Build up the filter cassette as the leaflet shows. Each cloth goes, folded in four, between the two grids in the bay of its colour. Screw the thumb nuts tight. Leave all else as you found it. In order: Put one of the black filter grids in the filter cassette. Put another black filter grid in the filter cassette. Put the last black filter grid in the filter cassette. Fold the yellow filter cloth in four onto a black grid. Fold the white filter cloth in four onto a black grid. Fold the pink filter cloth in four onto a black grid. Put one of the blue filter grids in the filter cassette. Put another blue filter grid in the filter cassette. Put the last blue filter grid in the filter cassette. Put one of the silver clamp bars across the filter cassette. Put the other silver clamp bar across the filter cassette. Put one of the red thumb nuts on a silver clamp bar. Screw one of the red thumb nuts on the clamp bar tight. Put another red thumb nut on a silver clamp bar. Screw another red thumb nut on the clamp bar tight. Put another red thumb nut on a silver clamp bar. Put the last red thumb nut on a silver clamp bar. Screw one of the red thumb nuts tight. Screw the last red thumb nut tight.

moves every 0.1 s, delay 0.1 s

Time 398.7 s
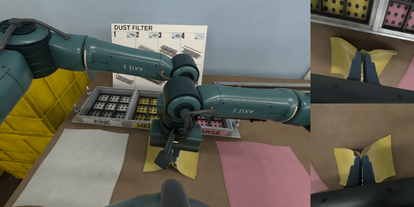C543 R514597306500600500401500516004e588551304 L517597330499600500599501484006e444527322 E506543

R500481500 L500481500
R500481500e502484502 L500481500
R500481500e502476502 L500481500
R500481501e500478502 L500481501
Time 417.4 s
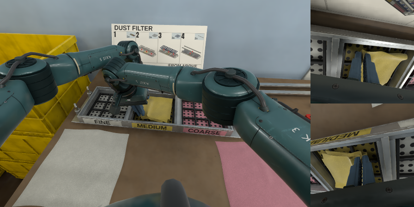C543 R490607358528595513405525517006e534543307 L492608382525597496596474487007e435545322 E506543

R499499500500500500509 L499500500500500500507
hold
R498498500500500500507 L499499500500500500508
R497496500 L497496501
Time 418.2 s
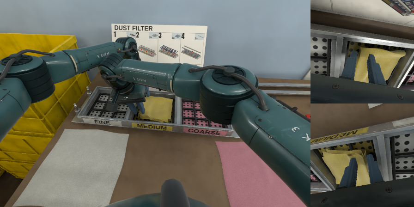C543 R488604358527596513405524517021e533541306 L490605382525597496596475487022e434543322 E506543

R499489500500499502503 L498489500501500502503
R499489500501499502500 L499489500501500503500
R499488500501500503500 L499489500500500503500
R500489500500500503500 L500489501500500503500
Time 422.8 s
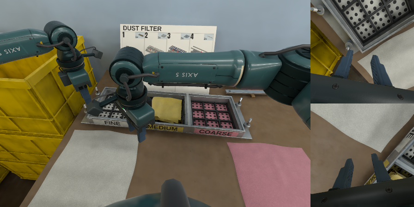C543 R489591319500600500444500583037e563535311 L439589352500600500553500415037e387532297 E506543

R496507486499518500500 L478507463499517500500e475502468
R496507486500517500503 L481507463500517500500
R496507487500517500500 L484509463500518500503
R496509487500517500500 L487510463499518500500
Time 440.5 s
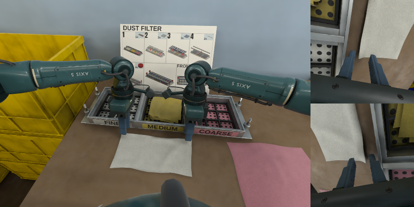C543 R530606330496596473512527595032e593548302 L475607337496596472488472405033e413542316 E506543

R500491500502500499500 L500492500502500500500
R500492500 L500492500502500500500
R500494500501500500500 L500494500
R501496500501500500500 L500496500
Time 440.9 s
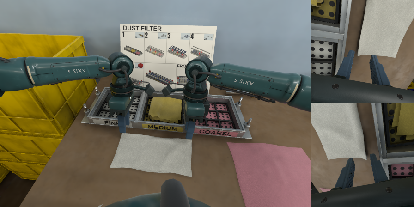C543 R530603330497597475513525596032e594546302 L475604337496597475488475404033e412540316 E506543

R500497500 L500497500
hold
L500500500501500500500
hold
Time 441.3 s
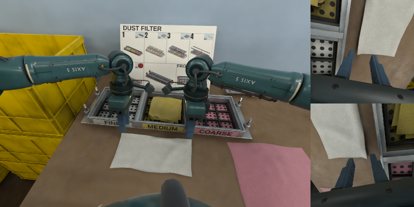C543 R530602330497597476513524596032e594546302 L475603337496597475488475404033e412540316 E506543

hold
R501500500501499500503 L499499501500499500500
R501499498501497500500 L499499500501498500503
R501498495502494501500 L499498500502496500500
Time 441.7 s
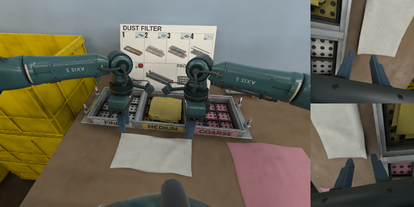C543 R531602330497597477511524597035e594545302 L475603337496597476489476404033e411539315 E506543

R502497493503492501500e505494498 L498497500503494500500
R503497491505489501500 L497496500505492500500
R503496490506486501500 L497495500506490501500
R503496489506485501503 L497495499506489501500
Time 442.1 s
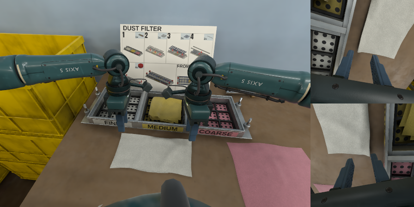C543 R532601326499598483495517598035e597544300 L474601337498598482500482402036e408538314 E506543

R503495489506485501500 L496495499506488501500
R503496488506485501500 L495496500506488500503
R502496488506485501500 L496495500506489500500e492493495
R502496488505486501500 L496495500506489501500
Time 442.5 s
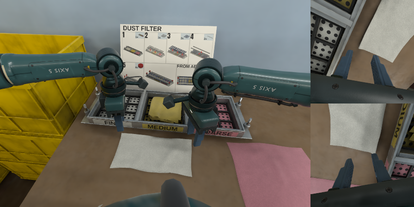C543 R533599322501600492474508596038e601542298 L472600337500600491517491402039e404537312 E506543

R502495489505486501500 L496495500506489501500
R503497490505488501500 L496497499505491501500
R502497492504490501500 L497496500504493500500
R501498495502493501500 L498497500503495500500
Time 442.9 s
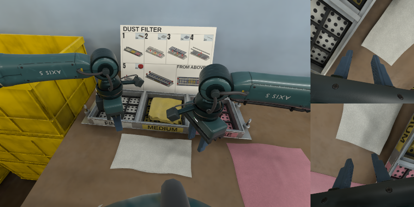C543 R534598317501600499457501590038e605542296 L471598337500600498530499405039e401535310 E506543

R500498498502496501500 L499499500502496500500
R500499499501498500500 L499500500
hold
hold
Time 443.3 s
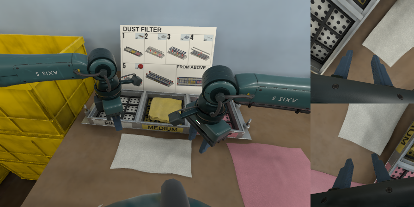C543 R534598317500600501453500588038e605541295 L470598337500600500533500406039e401535309 E506543

hold
R500500499500499500500 L501500500500499500500
R500500497500497500500 L502500500500497500500
R499500495500495500500 L503500499500494500500
R498501494500493500500 L504500499500491501500
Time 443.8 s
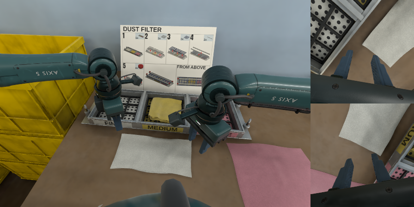C543 R534598316500600501451500587038e605541295 L471598337500600500536500407039e401535310 E506543

R496501492500490500500 L506501499500488501500
R494501491500487500500 L508501499500486500500
R491501491500486500500 L510502499500484499500
R489502491500486500500 L511502499500484500500
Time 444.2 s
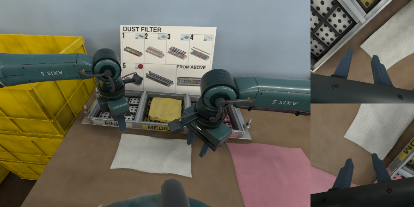C543 R532598313500600501438500578038e604542296 L473598337499600500552500415039e404536311 E506543

R488502492500486500500 L513502498500484500500
R487503493500485500500 L514502498500483500500
R486503493500485500500 L514503498500483500500e511497506
R485503494500486500500 L514504498500484500500e514498507
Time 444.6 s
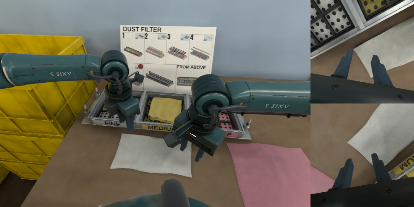C543 R527599310500600501424500565038e601542298 L478599336500600500569500428039e407536314 E506543

R484503495500486500500 L516504498500484500500
R482503496500486500500 L517503498500484500500
R481505497499486500500 L518504497500484500500
R478505498500486500500 L519505497500483500500
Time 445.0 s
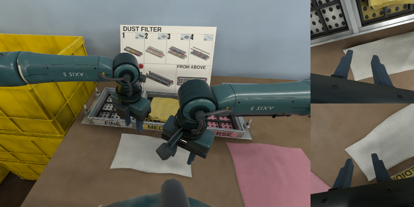C543 R520600308500600501412500548038e594543302 L485600335499600500584501447039e413536316 E506543

R473506498500486500500 L522507496500483500500
R469508499500486501500 L524509495501484500500
R469510500500486501500 L523511495501484500500
R472512501500487500500 L521512496500485500500
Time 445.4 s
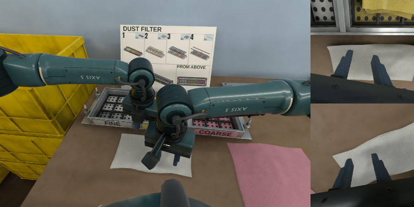C543 R508603307500600500404500527038e581545307 L495604333499600500596501471039e424538320 E506543

R479515501500491500500 L517515497500490499500
R487516501 L512517497500495499500
R494513501 L507515498500498500500
R497510501 L504511499
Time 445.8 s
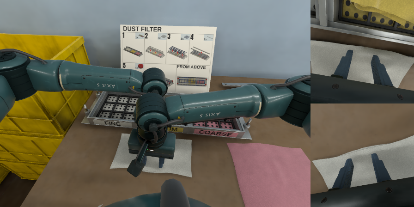C543 R500609308500600500401500516038e574549309 L501610332500600500599500484039e429542321 E506543

hold
L500502500
hold
hold
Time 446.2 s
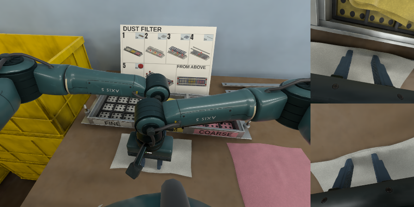C543 R499611308500600500401500516038e574549309 L502612332499600500599501484039e429543321 E506543

R500500500500499500503 L500500500500500500503
R500502500 L500502500
R500504500 L500504500
R500505500 L500505500
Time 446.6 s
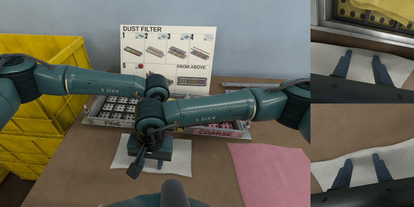C543 R499612308500600500401500516041e574550308 L502613332499600500599501484042e429543321 E506543

R500505500 L500504500
hold
L500501500
hold
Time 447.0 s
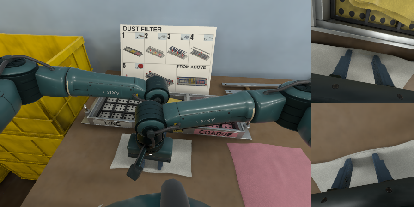C543 R499613308500600500401500515041e573550308 L502614332499600500599501484042e430544321 E506543

hold
R500501500
R500502500 L500502500
R500503500 L500503500
R500503500 L500503500
R500503500 L500503500
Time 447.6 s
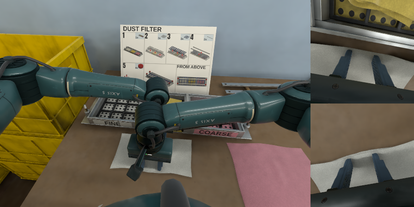C543 R499614308500600500401500515041e573551308 L502615332499600500599501484042e430544321 E506543

R500503500 L500504500
hold
R500503500
L500503500
hold
R500503500500500500496 L500503500500500500495
hold
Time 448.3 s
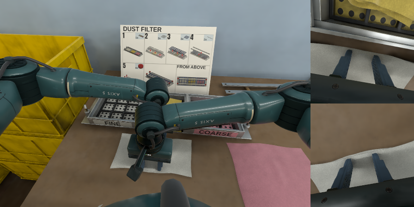C543 R499614308500600500401500515037e573551309 L502615332500600500599500484039e430544322 E506543

hold
hold
R500503500500500500495 L499503500500500500496
hold
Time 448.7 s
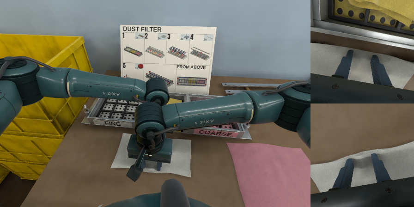C543 R499614308500600500401500515033e573551309 L502615332500600500599500484033e430544322 E506543

R500502500
hold
R500503500500500500495 L499503500500500500495
hold
hold
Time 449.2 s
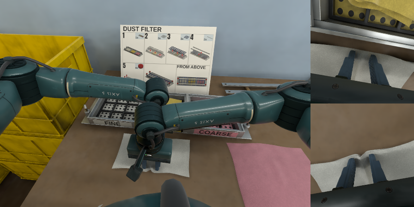C543 R499614308500600500401500515028e573551309 L502615332500600501599500484029e429544321 E506543

hold
R501503500500500500495 L500503500499499501495
hold
L500503500500500500500
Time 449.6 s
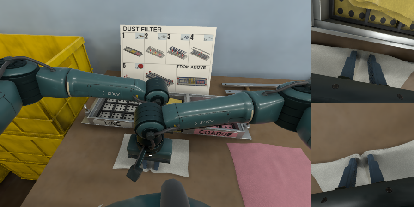C543 R499614308500600501401500515023e573551309 L502615332499600500599501485024e430544322 E506543

hold
R500503500500501500496 L499503501500500500495
hold
hold
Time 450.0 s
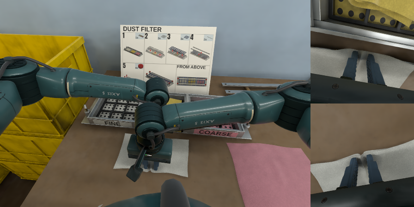C543 R499614308500600501401500516020e573551309 L502615332500600500599500484020e430544322 E506543

L499504500
R500502500499500500495 L499503500500500500495
R500503500
R500503500500500500500
hold
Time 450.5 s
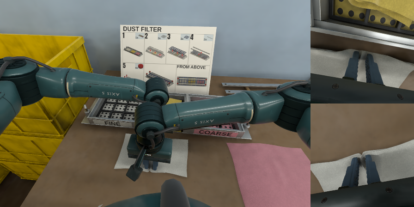C543 R499614308500600500401500516015e573551309 L502615332500600500599500484015e429544321 E506543

R500503500500500500492 L499504500500500501492
R500503500500500500492 L499504500500500501492
L499503500
R501503500
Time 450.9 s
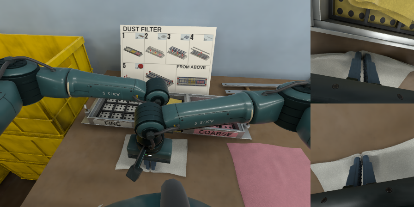C543 R499614308500600501401500516005e573551309 L502615332500600501599501484007e430544322 E506543

hold
hold
R501503500500500500495
hold
hold
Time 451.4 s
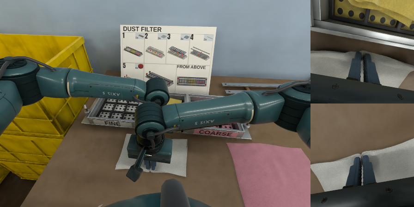C543 R499614308500600501401500516003e573551308 L502615332500600500599500484007e430544322 E506543

hold
L499504500
hold
L499503500
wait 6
L499504500
hold
L499503500
hold
hold
hold
hold
hold
L499504500
hold
L499503500
hold
hold
hold
hold
hold
L499504500
hold
L499503500
hold
hold
hold
hold
hold
L499504500
hold
hold
L499503500
R500504500
R500503500
hold
hold
L499504500
hold
hold
R500502500 L499503500
R500501500 L499501500
R500498500 L499499500
R500496500499500500500 L499496501
R500493500 L500493501
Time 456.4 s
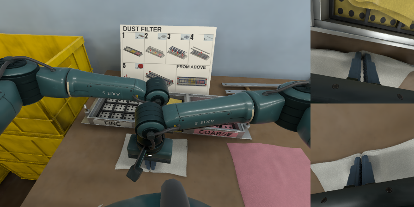C543 R499613308500600501401500516003e573550308 L502615332499600500599501484007e430544321 E506543

R500492500 L500492500500499499500
R500491500 L500492500
R500492500 L500492500
R500492500 L501492500
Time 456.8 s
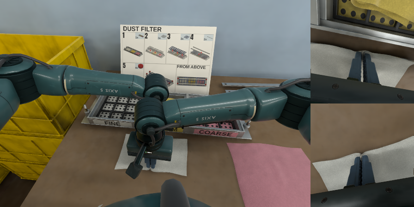C543 R499610308500600500401500516003e574548309 L502611332500600500599500485006e429542321 E506543

R500493500 L500493500
R500495500 L500495500
L500497500499500500500
R500499500
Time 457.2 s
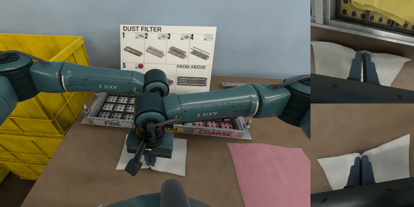C543 R499608308500600500401500516003e574547309 L502609332500600500599500485006e429541321 E506543

hold
R500500500499499500500
hold
R500500500500500500500
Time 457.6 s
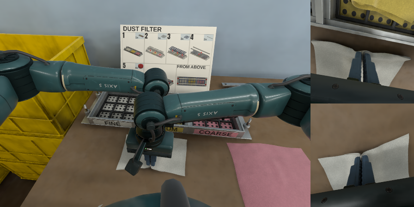C543 R499607308500600499401500515003e574547309 L502609332500600499599500485006e429541321 E506543

hold
hold
R500499500 L500498500
R500497500 L500496500
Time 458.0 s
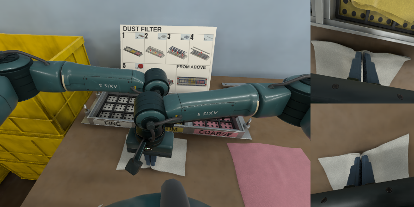C543 R499607308500600500401500515003e574547309 L502608332500600499599500485006e429541321 E506543

R500493500 L500492500501500500500
R500489500 L500489500
R500485500 L500485500
R500482500 L500483500
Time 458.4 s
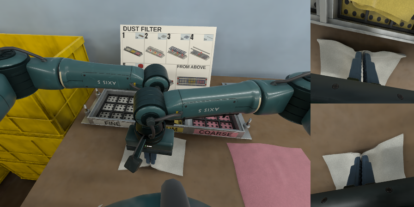C543 R499603308500600500401500515003e574545309 L502604332500600500599500485006e428539321 E506543

R500481500 L499481500500500500495
R500480500 L500481500
R500481500 L500480500
R500481500 L500481500500501501500
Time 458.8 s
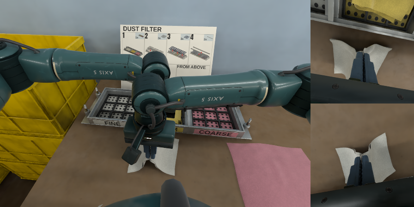C543 R499595308500600500401500515003e574541309 L502596331500600500599500485002e428535321 E506543

R500481500 L500481500
R500480500 L500481500
R500480500 L500481500
R500481500 L499480500
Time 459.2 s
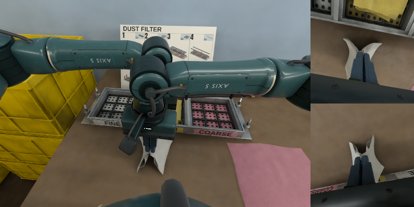C543 R499586308500600500401500515003e574536309 L502588331500600500599500484002e428531321 E506543

R500482502 L499481502
R499481504 L498481503
R498482505 L498482505
R498482505 L497483505
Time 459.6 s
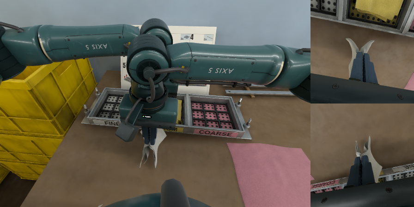C543 R499578309500600499401500515003e573532309 L501579333500600500599500484002e427527320 E506543

R498485505 L497485505
R498488505501500500500 L498487505
R499492504 L499492504
R500495503 L499496502
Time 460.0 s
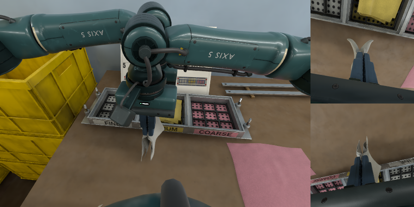C543 R498573311500600500401500515003e572530309 L501574334500600500599500484002e427525320 E506543

L500498501501500500500
hold
hold
hold
